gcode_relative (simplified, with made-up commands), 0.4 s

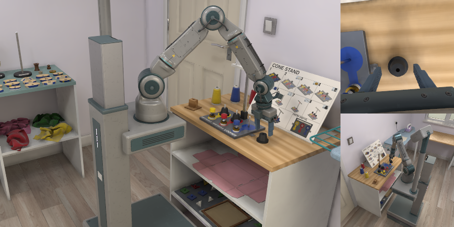R 465 -314 815, 17 1 -99, 0 -100 -1, 68. Base. Camera -705 -1329 1524, 50 77 -39, 84 -54 1

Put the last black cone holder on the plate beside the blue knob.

G91 G1 X-0.1 Y-0.7 Z-21.9
